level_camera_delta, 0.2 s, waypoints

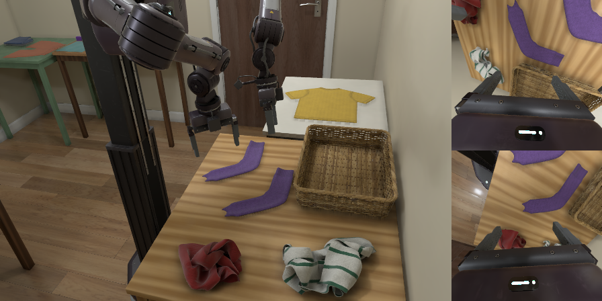R -69 566 897, 7 100 2, 96 -8 26, 110. L 105 573 1010, 10 95 -30, 17 28 94, 110. Base. Camera 820, -4 54 84, 100 8 0

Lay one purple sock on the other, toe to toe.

R499500500 L534497573524518509500 B500500500
